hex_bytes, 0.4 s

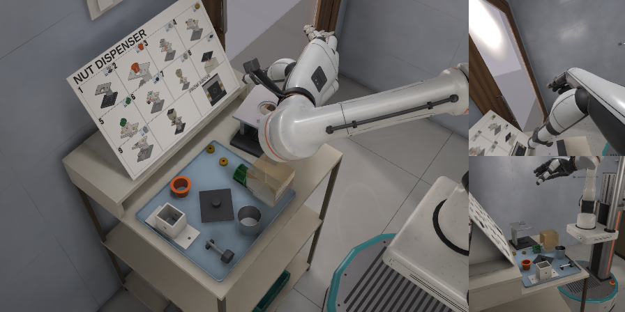R 95 712 778, -35 54 77, 80 -26 55, 136, tips 21 -15 175, 30 148 177, 6 149 178, -18 150 173, -40 147 146. Camera 1138, 0 81 59, 100 0 0

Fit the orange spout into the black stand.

8078028028008008001298008008007C58008008065C276C8066267D380D726846
